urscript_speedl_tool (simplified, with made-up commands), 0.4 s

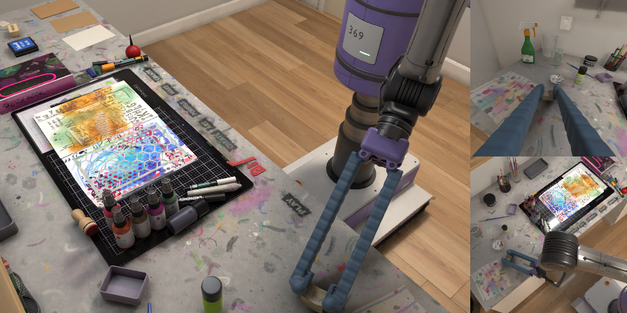R 148 710 381, -45 56 -70, -84 0 54, 33. Camera 1506, 0 70 71, 100 0 0

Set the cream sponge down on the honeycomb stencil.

speedl(in_tool([0.057, 0.013, -0.044, 0.00, 0.00, 0.00]), a=5)
rq_move(212)
